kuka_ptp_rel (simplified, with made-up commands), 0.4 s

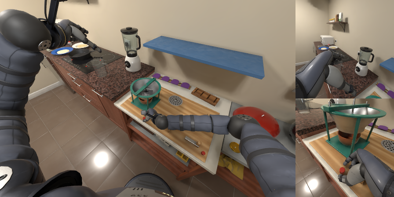R joints 67 18 -105 99 14 -52 124, 500 97 884, 2 53 -85, 100 -3 1, 18, tips 15 24 125, 15 70 125, 7 43 75, -10 40 67, -22 39 59. L joints 64 61 -22 129 39 -95 94, 537 319 1350, 72 -28 -63, -59 -73 -34, 96, tips 15 12 123, 21 -106 124, 4 -106 125, -13 -107 122, -28 -104 102. Torso joints 772. Base. Camera 129 14 1483, 68 11 -73, 17 -99 0

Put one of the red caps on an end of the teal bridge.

R: PTP_REL {A1 -0.03, A2 -0.04, A3 -0.02, A4 -0.09, A5 -0.03, A6 0.04, A7 0.01}
R: GRIP(9.6)
R: SET_thumb({thumb_x -0.1, thumb_y 7.0, thumb_z -1.0})
R: SET_index({index_x 0.2, index_y -4.2, index_z 0.0})
L: PTP_REL {A1 -0.14, A2 0.06, A3 0.05, A4 0.01, A5 -0.02, A6 0.10, A7 0.02}
